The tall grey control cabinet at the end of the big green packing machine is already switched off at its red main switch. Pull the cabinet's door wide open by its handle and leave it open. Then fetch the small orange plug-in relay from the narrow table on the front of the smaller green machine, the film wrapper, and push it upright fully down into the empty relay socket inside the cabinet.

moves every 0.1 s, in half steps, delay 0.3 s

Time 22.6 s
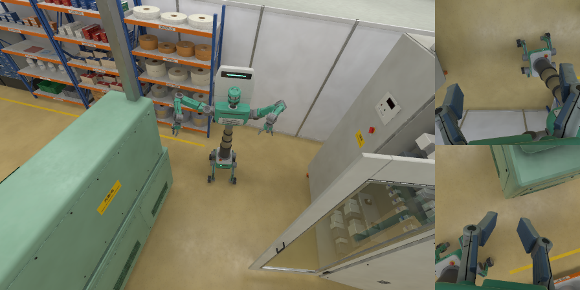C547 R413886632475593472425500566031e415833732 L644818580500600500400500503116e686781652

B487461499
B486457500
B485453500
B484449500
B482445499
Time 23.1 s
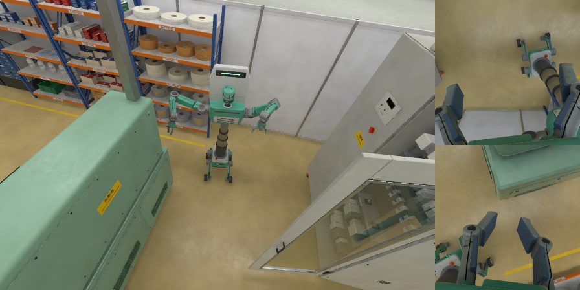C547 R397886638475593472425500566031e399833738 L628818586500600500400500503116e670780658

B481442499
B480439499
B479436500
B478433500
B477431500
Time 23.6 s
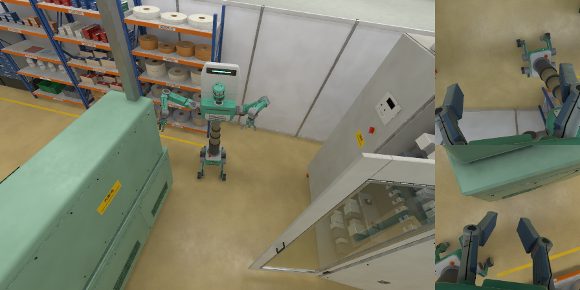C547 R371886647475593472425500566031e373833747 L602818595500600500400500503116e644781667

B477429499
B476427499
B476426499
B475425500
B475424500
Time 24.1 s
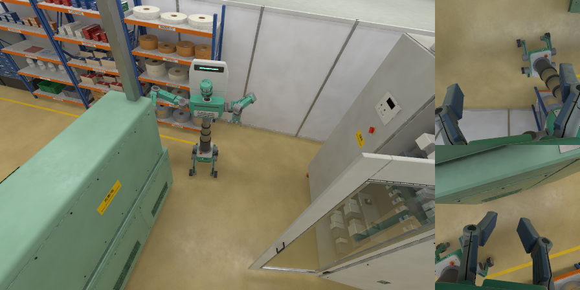C547 R336886660475593472425500566031e339833760 L567818608500600500400500503116e610781679

B475424499
B476424499
B476425499
B476426500
B476427500
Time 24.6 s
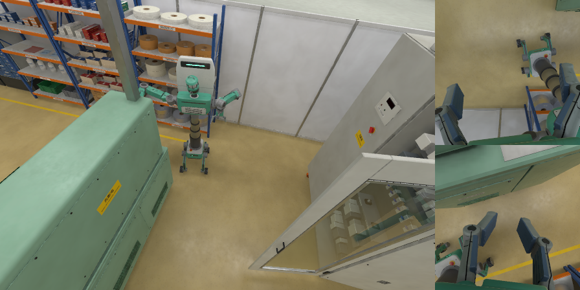C547 R298886675475593472425500567031e301833774 L528818622500600500400500504116e571781693

B477428499
B477430499
B478432499
B478435500
B480438500
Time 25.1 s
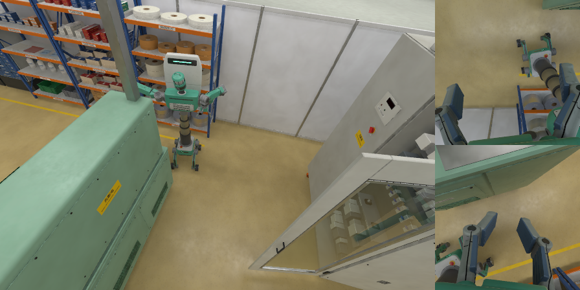C547 R260886688475593472426500567031e264833788 L491818635500600500400500504116e534781706

B481441500
B482444499
B483448499
B484452499
B486456500
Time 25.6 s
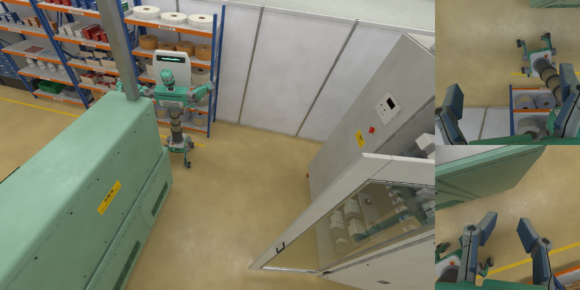C547 R227886701475593472426501567031e231833800 L458818647500600500400500504116e502781718

B487460500
B488465500
B490470500
B492475500
B493479500
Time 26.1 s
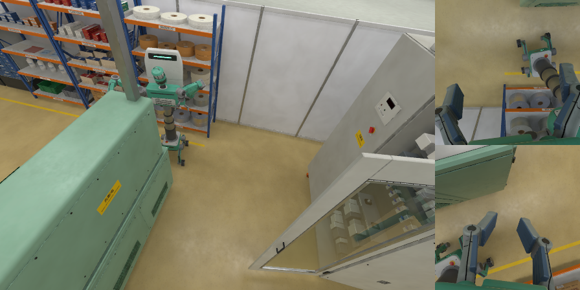C547 R204886710475593472426501567031e207833809 L434818656500600500400500504116e478781727

B494484500
B496489500
B499494499
B500496500
B500494501
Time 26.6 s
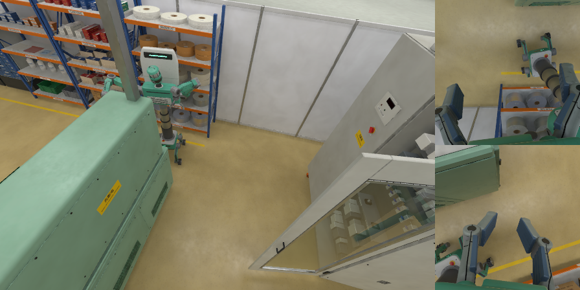C547 R191886715475593472426500567031e195833814 L422818660500600500400500504116e466781732

B499487502
B499479503
B499471505
B499464506
B498457507
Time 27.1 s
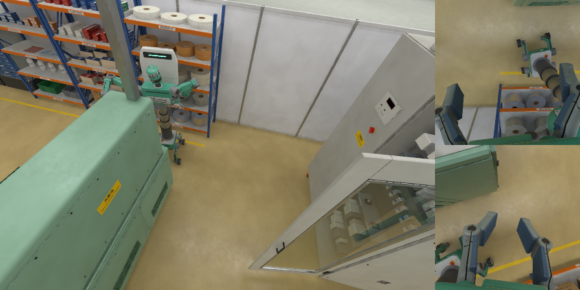C547 R189885715475593472426500567031e191833815 L420818661499600500400499504116e462781732

B498452508
B497447509
B498443509
B497438510
B498434511
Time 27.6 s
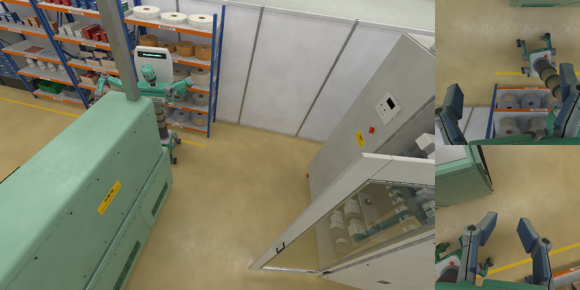C547 R171886713475593471424500565031e172833813 L402818664500600500400500502116e443780736

B497430511
B497427511
B497425512
B497423513
B497422513
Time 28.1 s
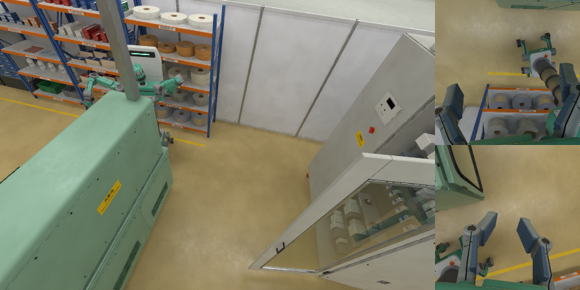C547 R142886709476593470422500563031e139833809 L375818668500600500400500498116e413781742

B497423512
B497424512
B497425512
B497426512
B498429511
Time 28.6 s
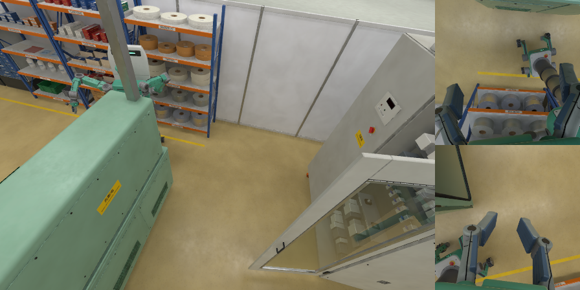C547 R105886703478593469419500559031e099833802 L340818672500600500400500494116e376781748

B498432511
B498436510
B497441510
B498446509
B498451508
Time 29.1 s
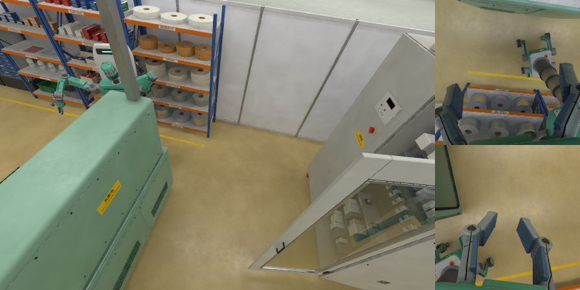C547 R072886695480593469417501556031e061833794 L307818675500600500401500490116e341781751

B498457506
B498464506
B499470505
B499477504
B499484502
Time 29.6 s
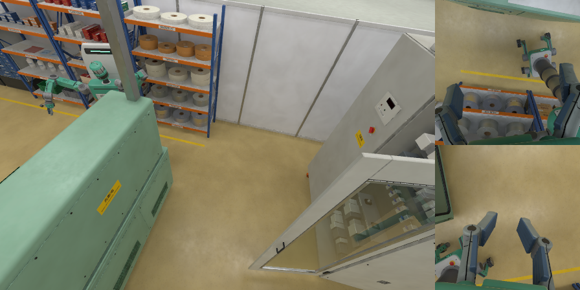C547 R047886689480593468415500553031e034833787 L284818675500600500401500487116e315781753

B499492501
B500495503
B500492510
B501482521
B502471533
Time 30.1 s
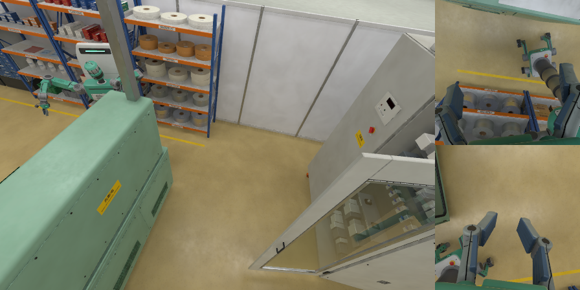C547 R038886686481593468415501552031e023833784 L274818675500600500401500485116e305781754

B503461543
B503452553
B504445562
B505439570
B506435576
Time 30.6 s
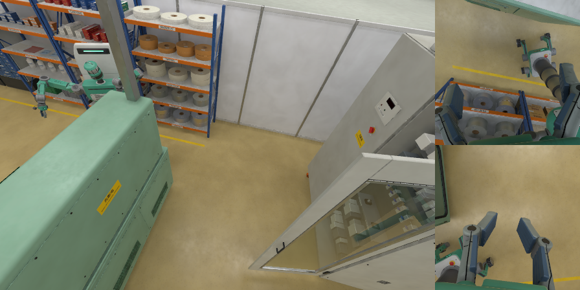C547 R039885672483592466410500544031e014833769 L276818682499600500403499477116e296781762

B506432581
B507429584
B508428584
B508428584
B507430581
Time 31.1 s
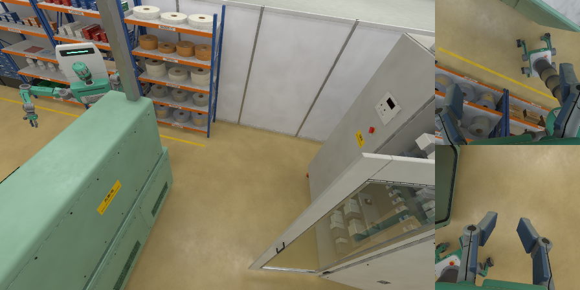C547 R039886630493593463402500521031e000833718 L266818698500600500411500454116e268780781

B506433578
B505438572
B505444565
B504451557
B503459548
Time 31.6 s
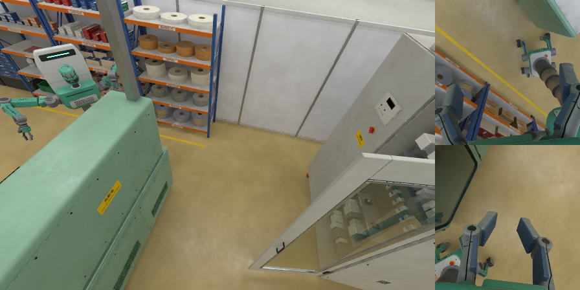C547 R055886584504593463400500492031e000833655 L252818714500600500429500430116e231781795

B502468537
B501478526
B500488514
hold
hold
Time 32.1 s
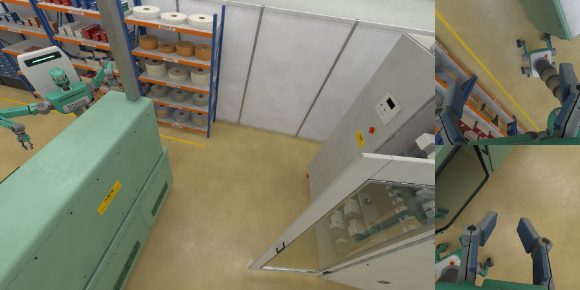C547 R073887556510593464404500473031e000833613 L241818722500600500443500418116e205781799

hold
hold
hold
hold
R534510479499492498521 L494496499 B500500500
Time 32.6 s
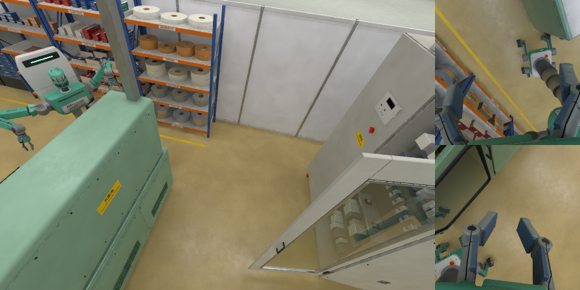C547 R076886555511593464404500470031e000833608 L241818725500600500446500416116e202781799

R575518461495486496500
R600524451493482497500
R602522451493480497500
R599520454492480496500
R596520453492480496500
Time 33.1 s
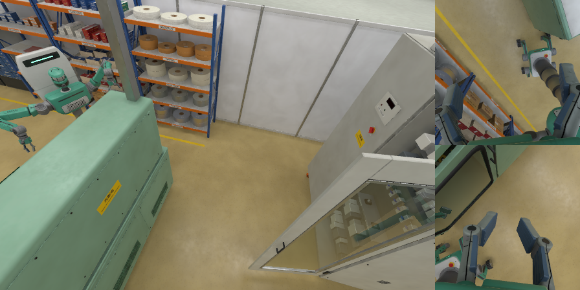C547 R083888550514592464406501466031e000836602 L239817725500600500446500416116e201781798

R595520451492482496500
R598522452492482496500
R598522452492480496500
R598520452492480496500
R596520453492480496500e585540468
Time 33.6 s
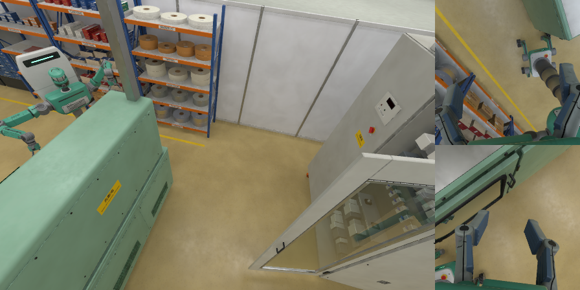C547 R108895537523590462413501450052e016847586 L240818725500600500445500416116e201781799

R596520453492482496500e588544473
R597522450492482496500e592542478
R592518454492482496500e592534483
R558510472493488497500
R522500492
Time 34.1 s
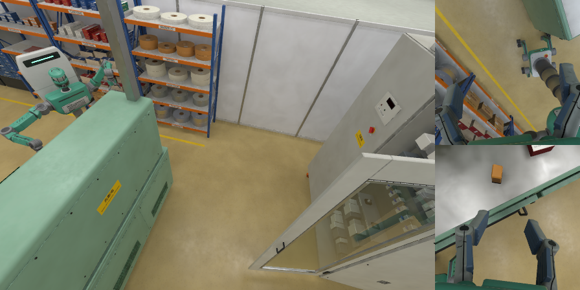C547 R133902525532587463423501436052e037856577 L240818725500600500445500416116e201781799

hold
hold
R499496503499500498500
hold
R507512495500502500500
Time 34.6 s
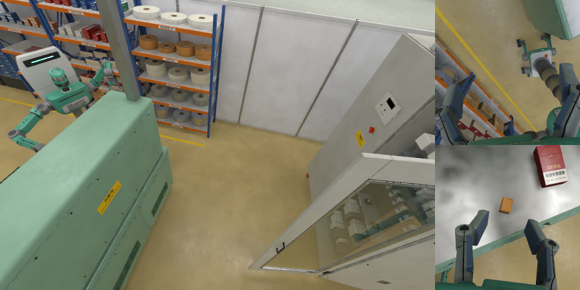C547 R146905518537585462428500430052e049861575 L240818725500600500445500416116e201780799

R517540486500508500500
R525558480500510500500
R525554480
R519538485
R512528489
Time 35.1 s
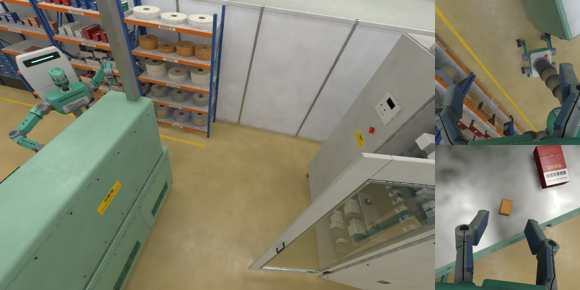C547 R147909516536585462427500432052e051862575 L240818725500600500445500416116e201780799

R507516493499502498500e523518501
R503506498
hold
hold
hold
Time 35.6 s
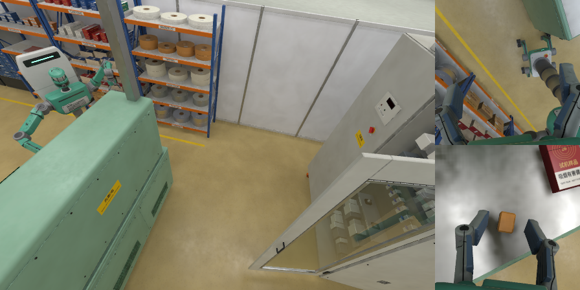C547 R152920512535585461425501434052e059866575 L240818725500600500445500416116e201780799

R499496503
R499496503500500500460
R499496503500500500460
R499496503498500501460
R499496503498500501460
R499496503500500500478
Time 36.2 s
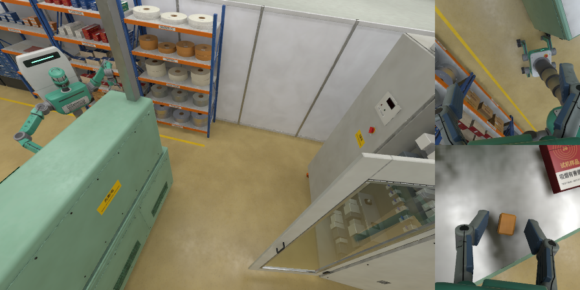C547 R152920512535585461425501434051e059867575 L240818724500600500445500416116e201781799

hold
hold
hold
R498488504
R498448504
R496406508500498500500
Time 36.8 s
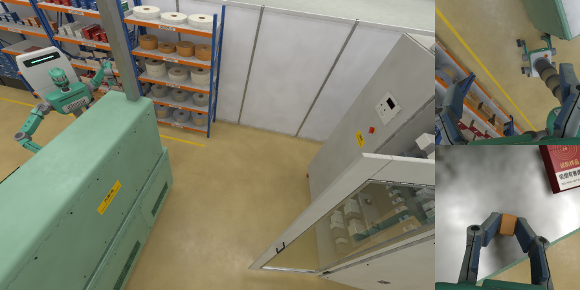C547 R152920512535585460425500434021e059867575 L240818724500600500445500416116e201781799

R475396527500490500500e464468498
R451418553500482500500e430474504 L499498506
R428446571500476500500
R420462582500472500500
R415470585500470500500
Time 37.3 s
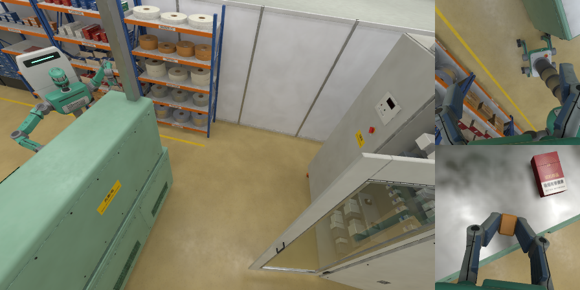C547 R149904515537585462427500431021e055862574 L240818724500600500445500416116e201781799

R416474587503470501500
R416476587503470501500
R416476587503470501500
R416474587501470502500
R416474587501470502500e415450561
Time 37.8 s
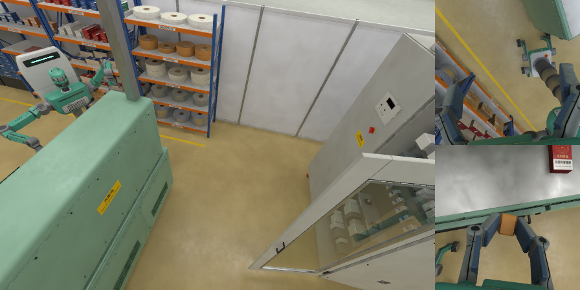C547 R129896535545584471446500416021e028852580 L240818724500600500445500416116e201781799

R416474587500468500500e418448568
R422476580502470499500e427452570
R450482554502482499500
R480492524
hold
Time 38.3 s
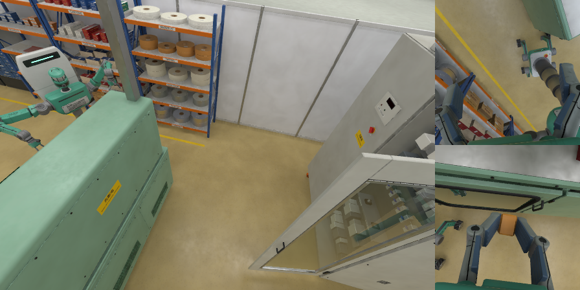C547 R108890556550585483469499405021e004839595 L240818724500600500445500416116e201781799

hold
hold
hold
R496494505
hold
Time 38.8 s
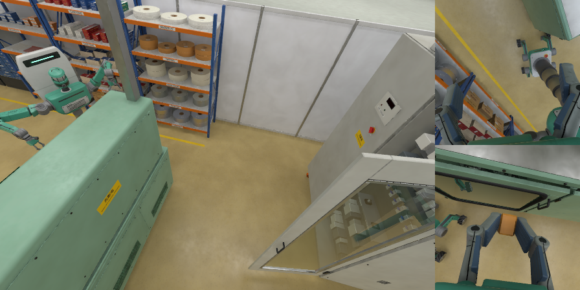C547 R104889560551585487474500403021e000836601 L240818724500600500445500416116e201781798

R498496504500498500500
R499496503
hold
hold
B500503499
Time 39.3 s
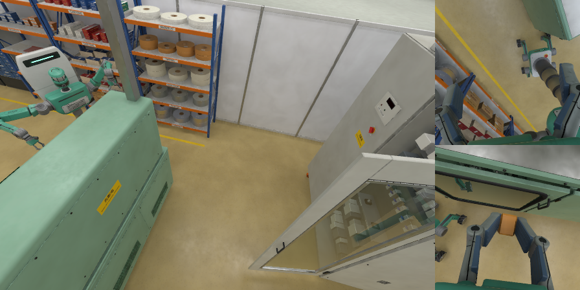C547 R103889560551585487475500403021e000836601 L240818724500600500445500416116e201781798

B500510494
B500520487
B499531479
B499542473
B499552467
B500559463
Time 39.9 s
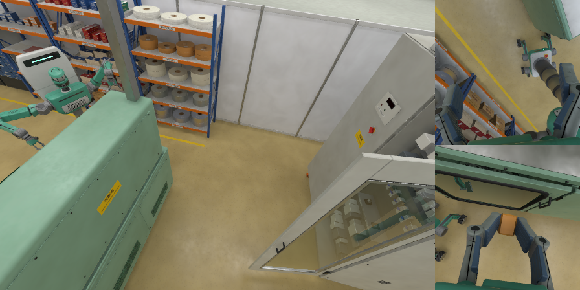C547 R102890562552585487473501404021e000836606 L241817724500600501444501417116e205781800

B500564459
B501567456
B501570453
B501571452
B500570453
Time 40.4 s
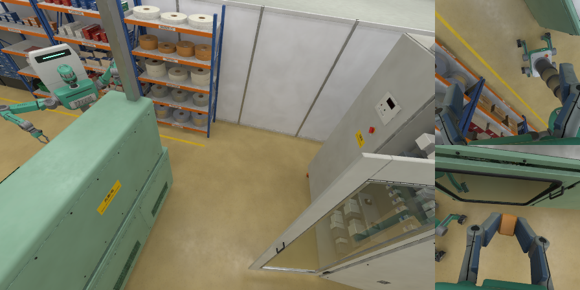C547 R098888586549585480462500407021e000836641 L256818731500600500435500424116e228781810

B500568456
B500564459
B500558463
B500549467
B500540473
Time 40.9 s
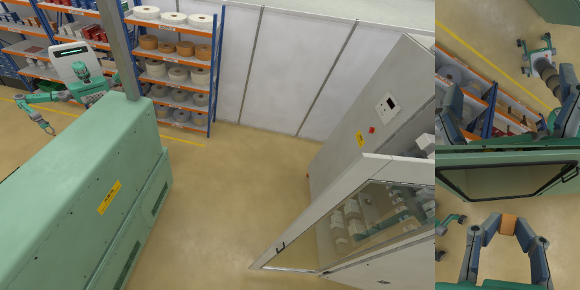C547 R095889617545585472447500415021e007836687 L275818734500600500423500436116e260781816

B500531480
B499520487
B500509493
B501505497
B503509498
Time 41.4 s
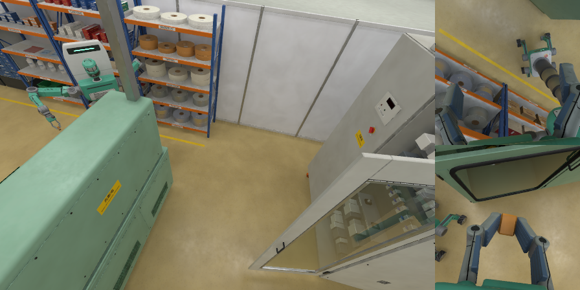C547 R098888638542585467438500421021e017836717 L289818735499600500417499445116e282780817

B505517496
B508525494
B510534492
B512541490
B514546488
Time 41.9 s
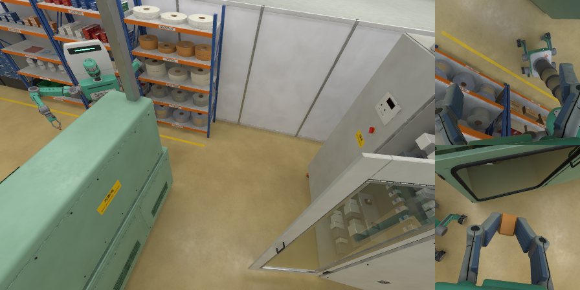C547 R097890640542585467437501422021e020836722 L290817732501600500416501446116e287780817

B517550486
B519555485
B520560484
B521564483
B522567482
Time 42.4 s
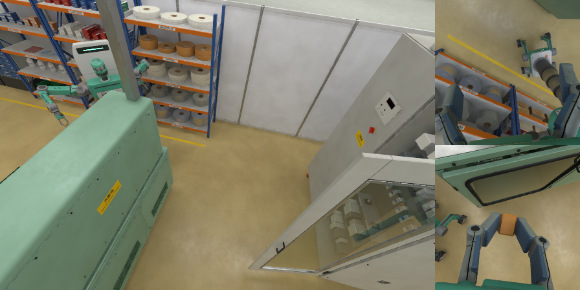C547 R115888649540585465434500425021e039836733 L312818735500600500414500449116e310781819

B523570481
B524572481
B524573481
B524573480
B523572480
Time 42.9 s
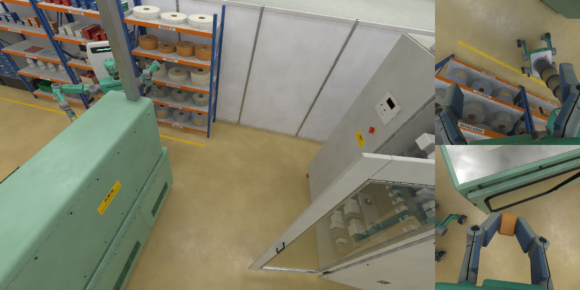C547 R139889660538585463430500429021e069836749 L340818733500600500411500455116e345781817

B523570481
B522567482
B521564483
B520560484
B519556485
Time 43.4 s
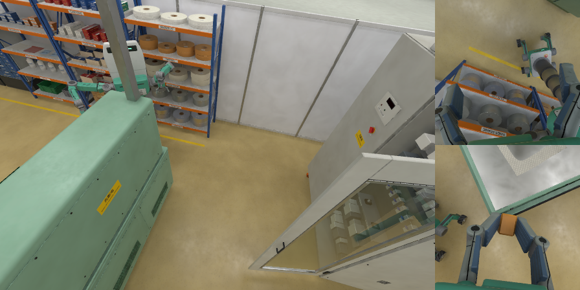C547 R168889671535585460425500434021e104836764 L374818730500600500408500461116e383781813

B517550487
B514544488
B512538490
B510532492
B508525494
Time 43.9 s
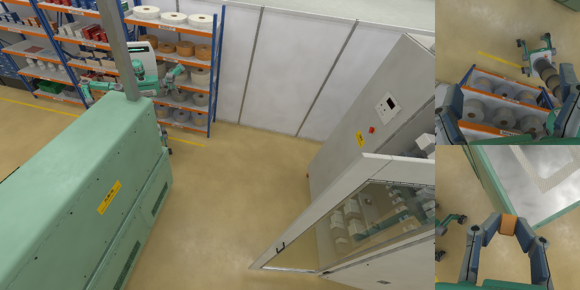C547 R192889678533585458421500438021e133836775 L401818726500600500406500466116e414780808

B505517495
B503509497
hold
B502503500
B504507500
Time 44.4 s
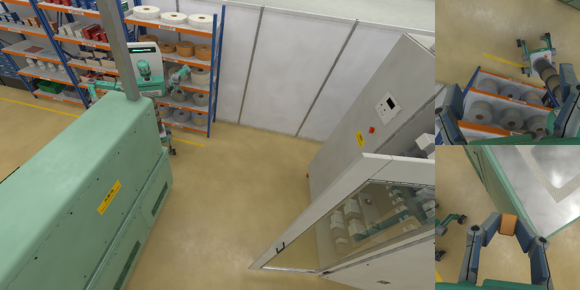C547 R205888682532585457420500441021e148836780 L415818723500600500405500469116e430780805

B507512499
B509516499
B511520499
B513524499
B516528498
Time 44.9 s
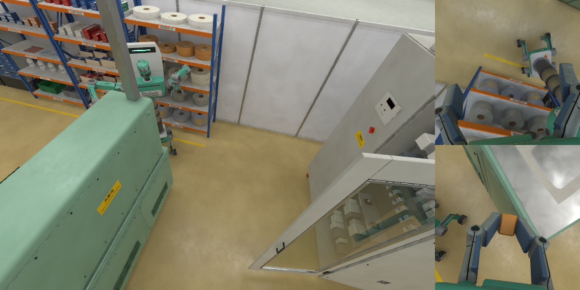C547 R206889681532585458419501441021e151836780 L415817722501600500405501469116e433780804

R502496503 B519531498
B521533498
B522536498
B524540497
B526544497
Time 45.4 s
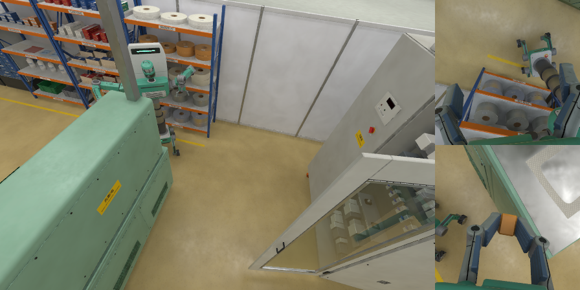C547 R221889679532585457419500441021e165836777 L431818719500600500405500470116e449781801

B528548497
B530551497
B532553497
B533555497
B534558497
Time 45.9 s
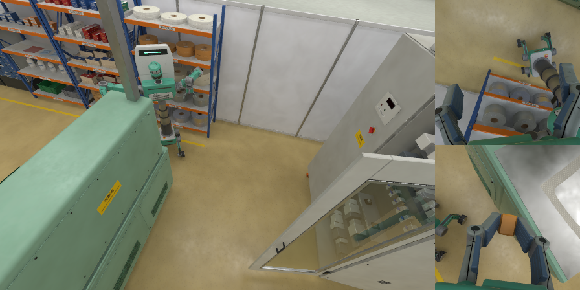C547 R243889674531585457419501442021e189836773 L453818712500600500404500471116e472781794

B535560497
B537562496
B538563496
B539565496
B539566496
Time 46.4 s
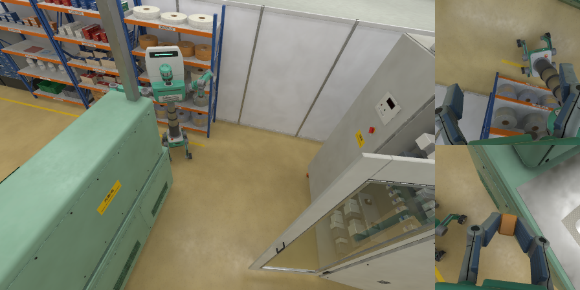C547 R274889667531585457418501443021e221836767 L485818703500600500404500472116e504781785

B540568496
B540568496
B541569496
B541569496
B542569496
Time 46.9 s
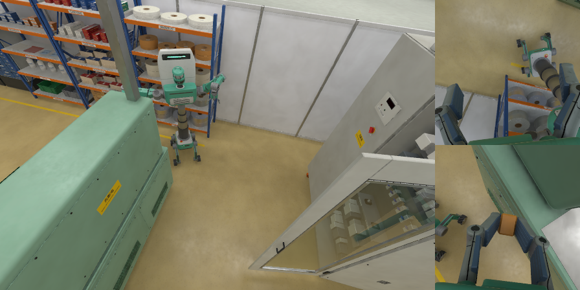C547 R310889659530585456417500444021e258836759 L521818691500600500404500473116e542781773

B541569496
B541569496
B540568496
B540567496
B539566496
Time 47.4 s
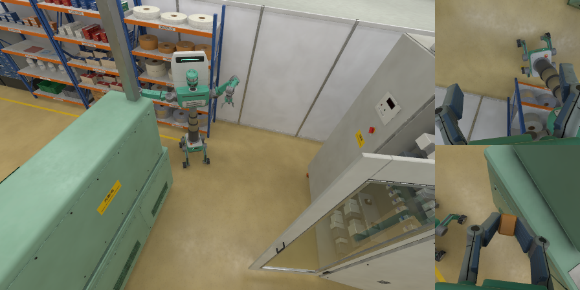C547 R348889649529585456416500445021e297836751 L560818679500600500403500475116e581781760

B539565496
B538564496
B537562496
B536560496
B534558497
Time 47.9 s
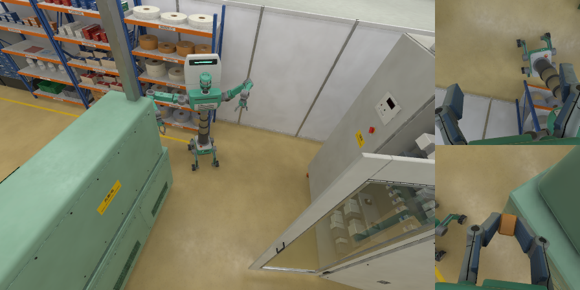C547 R384889640529585455416500446021e335836742 L597818666500600500403500476116e619781747

B533555497
B531553497
B530550497
B528548497
B526544497
